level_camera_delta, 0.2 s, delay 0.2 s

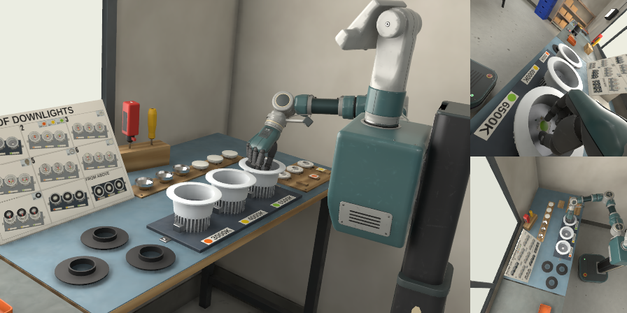R 140 592 1568, 0 100 0, -61 0 -79, 9, tips 15 29 124, 16 63 125, 7 42 73, -10 41 65, -21 38 59. Base. Camera 664, 3 33 94, 100 -9 0

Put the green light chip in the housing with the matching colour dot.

R499481500500500500492t500506499i500496499m500501498r500499498l500501498
